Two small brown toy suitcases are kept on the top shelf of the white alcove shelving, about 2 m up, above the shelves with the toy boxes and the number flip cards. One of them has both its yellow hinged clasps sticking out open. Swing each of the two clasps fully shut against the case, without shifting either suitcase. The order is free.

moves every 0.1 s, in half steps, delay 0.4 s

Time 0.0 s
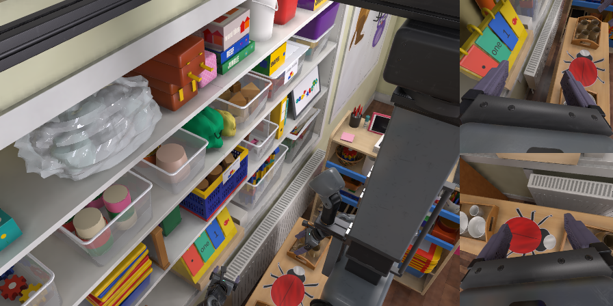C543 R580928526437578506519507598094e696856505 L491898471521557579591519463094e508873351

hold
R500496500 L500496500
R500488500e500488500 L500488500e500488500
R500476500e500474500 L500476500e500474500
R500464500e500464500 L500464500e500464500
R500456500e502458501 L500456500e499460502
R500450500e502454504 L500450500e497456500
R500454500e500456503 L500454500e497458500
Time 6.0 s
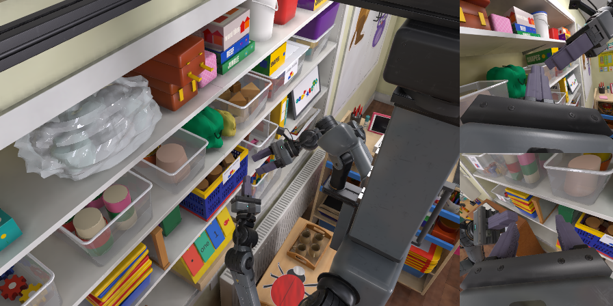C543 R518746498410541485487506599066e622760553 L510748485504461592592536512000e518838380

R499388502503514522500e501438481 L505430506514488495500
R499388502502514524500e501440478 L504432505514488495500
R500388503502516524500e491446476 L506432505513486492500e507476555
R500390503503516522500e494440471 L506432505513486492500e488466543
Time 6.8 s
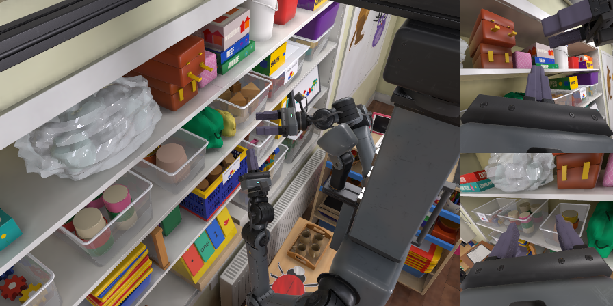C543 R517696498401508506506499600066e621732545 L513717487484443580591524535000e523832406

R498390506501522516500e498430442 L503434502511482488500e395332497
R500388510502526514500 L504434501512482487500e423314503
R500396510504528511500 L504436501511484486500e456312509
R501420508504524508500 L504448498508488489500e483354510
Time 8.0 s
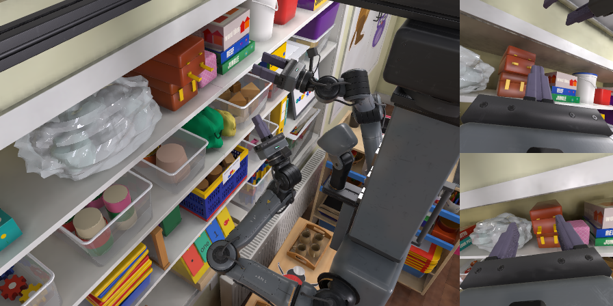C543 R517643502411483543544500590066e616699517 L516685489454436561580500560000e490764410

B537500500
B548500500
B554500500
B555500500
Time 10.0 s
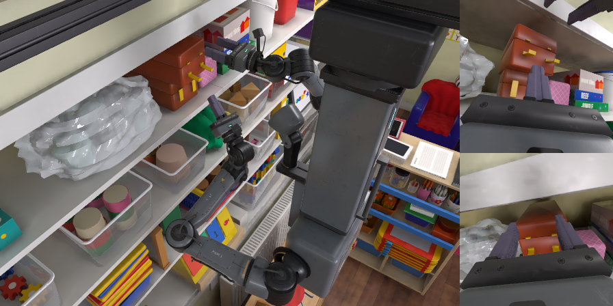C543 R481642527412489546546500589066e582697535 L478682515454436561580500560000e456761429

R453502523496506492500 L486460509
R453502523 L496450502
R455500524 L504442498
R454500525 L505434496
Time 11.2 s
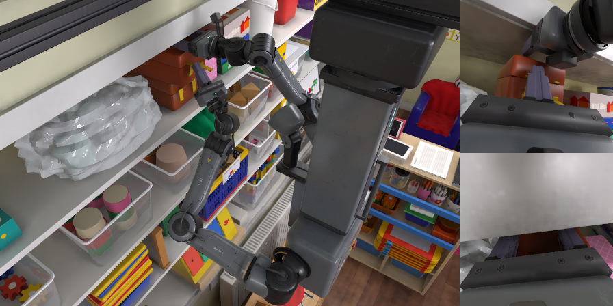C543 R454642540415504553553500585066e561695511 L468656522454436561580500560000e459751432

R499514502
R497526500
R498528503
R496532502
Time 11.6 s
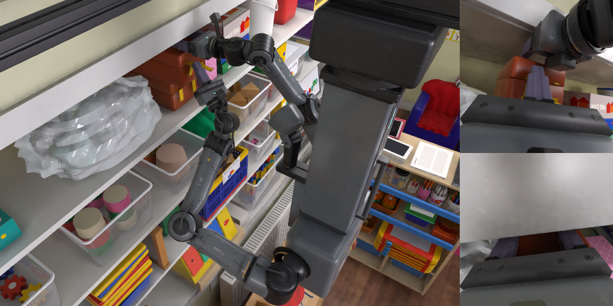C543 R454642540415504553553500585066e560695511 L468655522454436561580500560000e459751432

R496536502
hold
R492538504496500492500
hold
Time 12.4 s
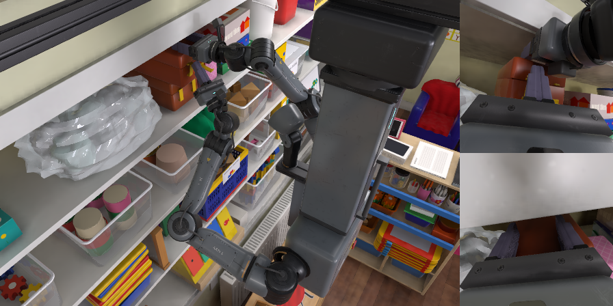C543 R455644540415499553553500585066e564697520 L468655522454436561580500560000e459751432

L482502511
L480504510
R492540504 L481506509
R492538504 L484506508
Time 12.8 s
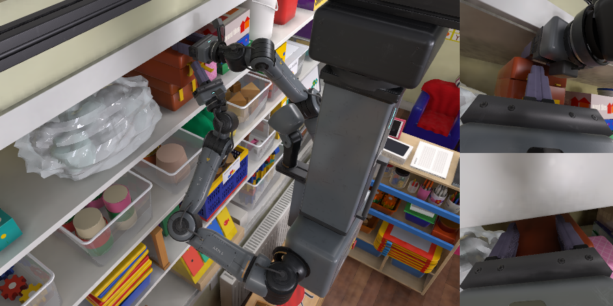C543 R455644540415499553553500585066e564697520 L467655523454435561580500560000e459751432

R492536504 L483506510
L480506510
hold
hold
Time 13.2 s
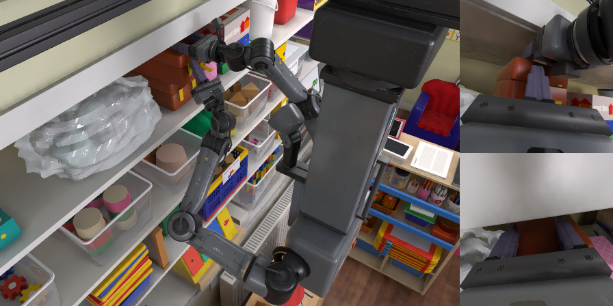C543 R454644540415500553553500585066e563697520 L466655524455435561580500559000e459751432

R494534501 L513512492
L526526489498496496500
L532552501
L531576515
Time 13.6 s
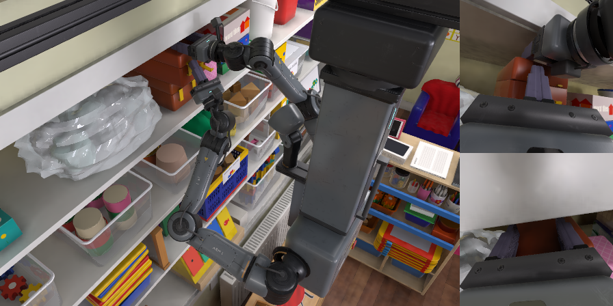C543 R454644541415500553553500585066e563697519 L465655524455434561581500559000e459751432

R492536504 L526588529
L519584541e510514520
R492538504 L520560554
L520530557
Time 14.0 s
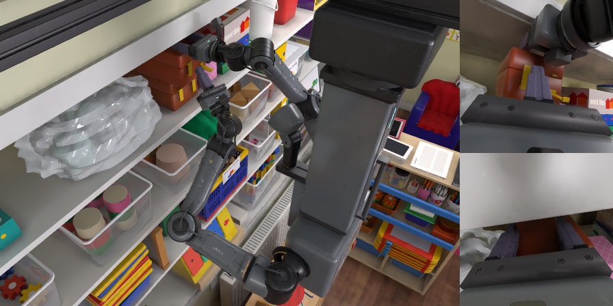C543 R455644540415500553553500585066e563697519 L471663524454436561580500561000e458752431

L513494540
L507470520
L505454506
L507444498
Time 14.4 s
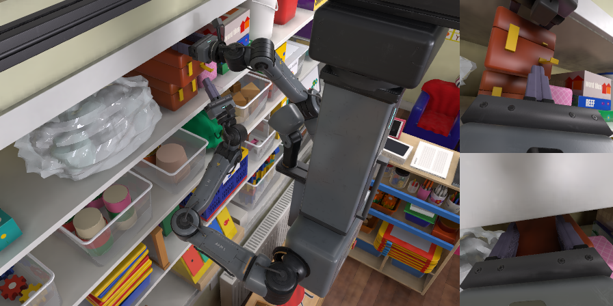C543 R455644540415499553553500585066e563697520 L475677534453436561580500561000e460754435

L504438495
L504438498
L500450500
L494466501
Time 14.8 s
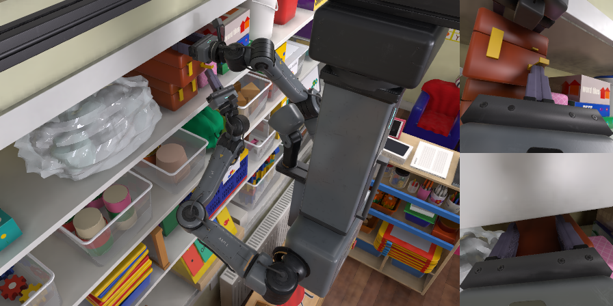C543 R455644540415499553553500585066e563697520 L477670538453436560579500561000e465751440

L497484500
hold
hold
hold
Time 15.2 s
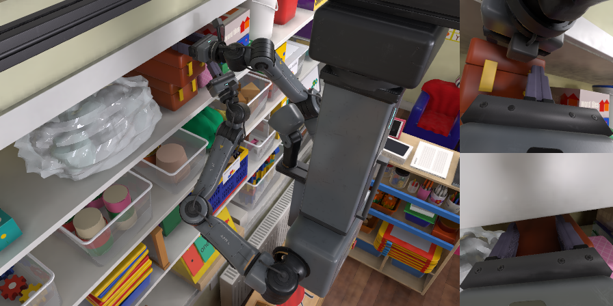C543 R455644540415499553553500585066e563697520 L477657538453436561579499561000e468746442

hold
hold
L501506498
hold
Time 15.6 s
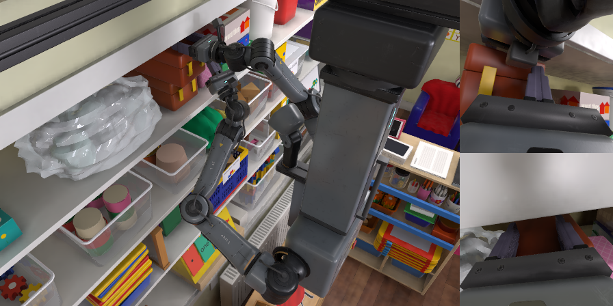C543 R455644540415499553553500585066e563697520 L476655538453436561579500561000e468745443

hold
hold
L496502502
L487502508
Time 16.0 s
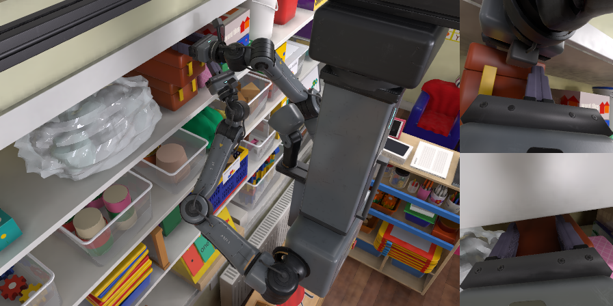C543 R455644540415499553553500585066e563697520 L477656538453436561579500561000e468745443

L482504511
L480504510
L481506509
L480506510
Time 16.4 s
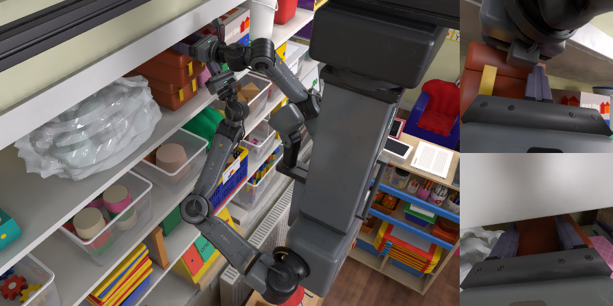C543 R455644540415499553553500585066e563697520 L476656538454435561580500561000e468745443

hold
L481508509
L480508510
hold
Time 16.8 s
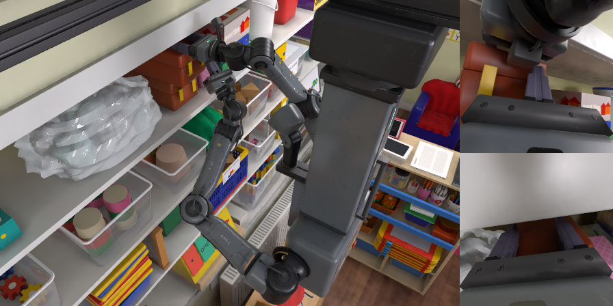C543 R454644541415500552552500585066e563697519 L475655539454435561580500560000e468745443

hold
R494534501 L498508499497498498500
R496528499 L517512488
R497514500 L538522469497500498500
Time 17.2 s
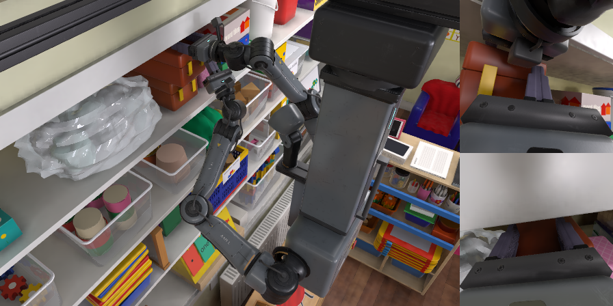C543 R454644541415500552552500585066e563697520 L475655539455434560580500560000e468745443

R501502498 L551530451498500499540
R521498485 L549542444498500499540
R544496471498502499528 L544552441500500500540
R565494459 L536556437500500500540
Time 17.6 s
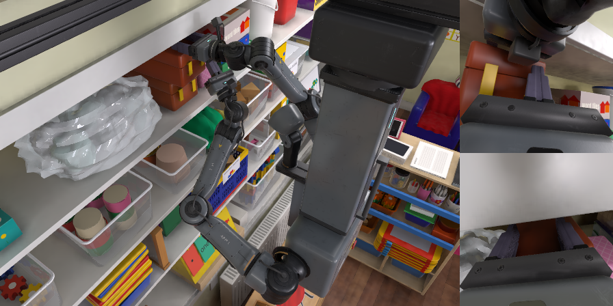C543 R454644541415501552552500585066e563697519 L477657537454435561580500560000e468745442

R580496450500500500500 L528556439500500500540
R581498451505500506500 L519548451500500500540
R576502454509500514500 L509538464500498500540e501442456
R560506462510500517500e548504543 L507526478500498500540e509440462
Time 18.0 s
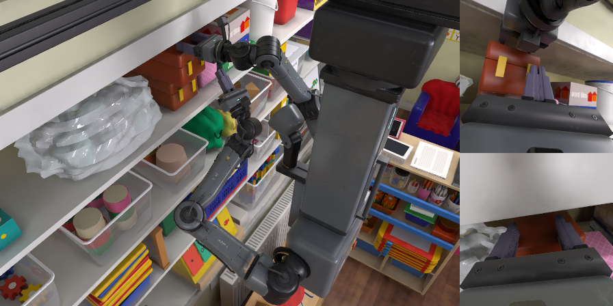C543 R459643537415503553553500585066e565695517 L487665526454436561580500560002e463744435

R542510474510500517500e545502533 L504514485501500498535e509454474
R520510487507500510500e527500520 L502508494500500497500e507476488
Le502492497
R500502500
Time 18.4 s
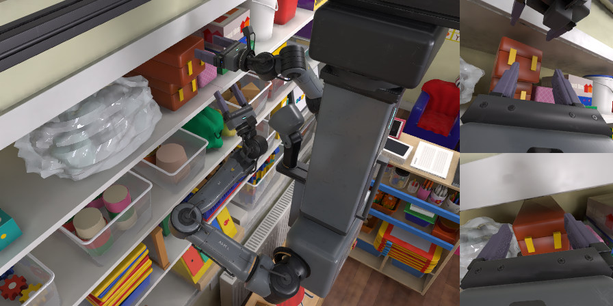C543 R478643526415494553553500585094e576694526 L492676514454435561580501560067e461736425

L500500500
hold
hold
L500500500
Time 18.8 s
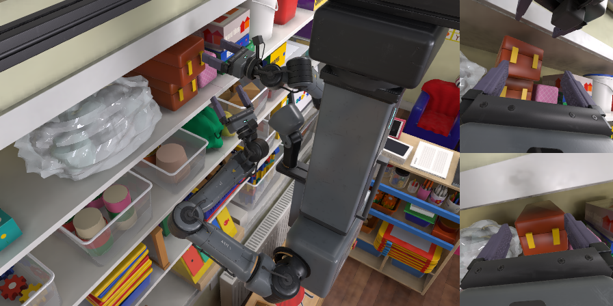C543 R482644523416486552553500585094e582694530 L492677513454436562580500560094e462730422

L499498502
hold
hold
hold
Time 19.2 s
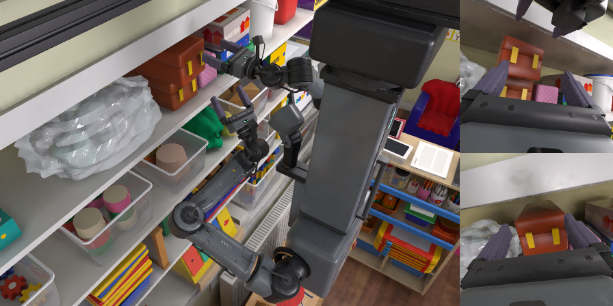C543 R482644523416486552553500585094e582694530 L492677513454436562580500560094e462730422

hold
hold
hold
hold
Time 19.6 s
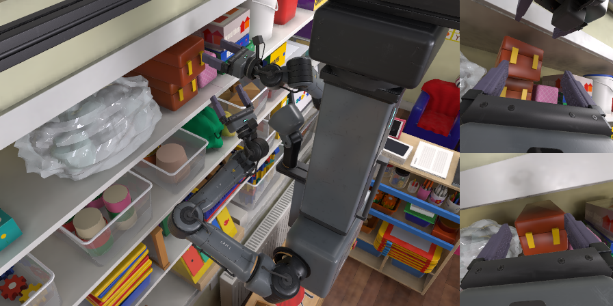C543 R482644523416486552553500585094e582694530 L492677513454436561580500560094e462730422

hold
hold
hold
hold
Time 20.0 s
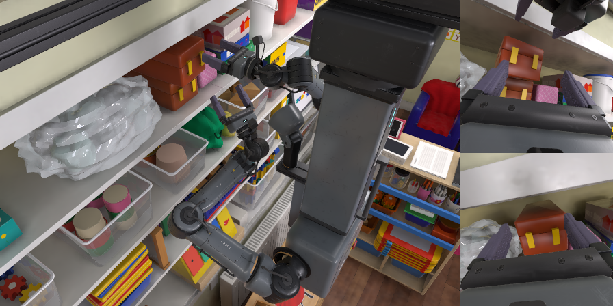C543 R482644523416486552553500585094e582694530 L492677513454436562580500560094e462730422

hold
hold
hold
hold
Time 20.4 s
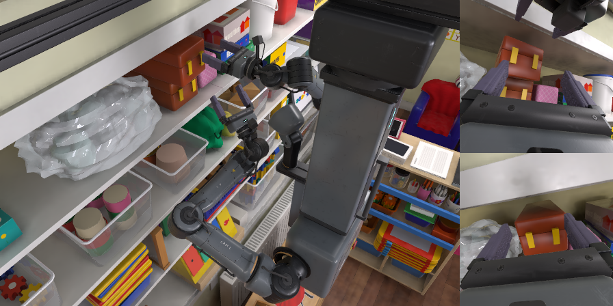C543 R482644523416486552553500585094e582694530 L492677513454436562580500560094e462730422

hold
hold
hold
hold
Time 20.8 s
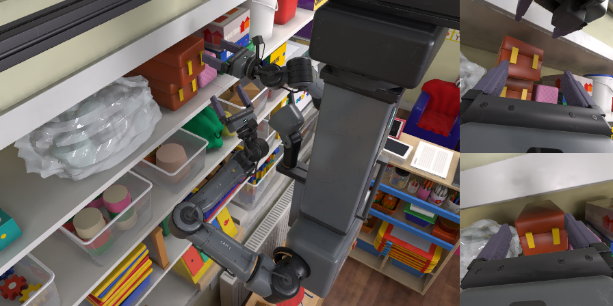C543 R482644523416486552553500585094e582694530 L492677513454436562580500560094e462730422

done
